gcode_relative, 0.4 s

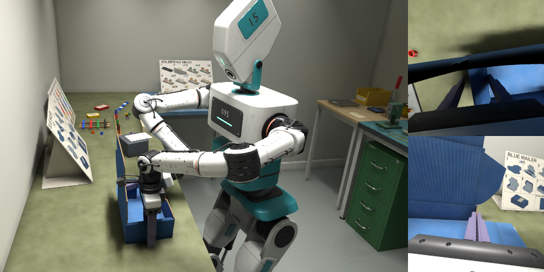R 459 -139 878, 89 -31 -33, -32 -95 2, 2. L 475 119 842, 0 -1 -100, -20 -98 1, 70. Base. Camera 819 1014 1564, -47 -80 -36, -87 48 6

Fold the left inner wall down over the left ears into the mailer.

T1 G91 G1 X0.0 Y0.0 Z0.0 A0.0 B0.0 C0.0 S0.0
T2 G91 G1 X-0.2 Y0.1 Z18.6 A2.8 B-0.7 C-6.5 S69.6
